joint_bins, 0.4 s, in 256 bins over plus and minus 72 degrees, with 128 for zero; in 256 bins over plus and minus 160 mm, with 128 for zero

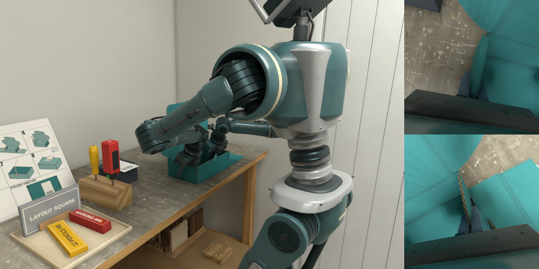R joints 28 27 -46 93 16 -78 52, 519 -181 19, 45 -9 -89, -16 -99 2, 2. L joints 57 17 -91 90 31 -78 89, 481 35 23, 45 6 -89, 14 -99 1, 10. Torso joints 441. Base. Camera -367 804 507, 66 -70 -27, -73 -69 0

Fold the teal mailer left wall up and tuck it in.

128 128 128 129 128 127 128 29 131 129 127 131 130 125 129 0 128 128 128 128
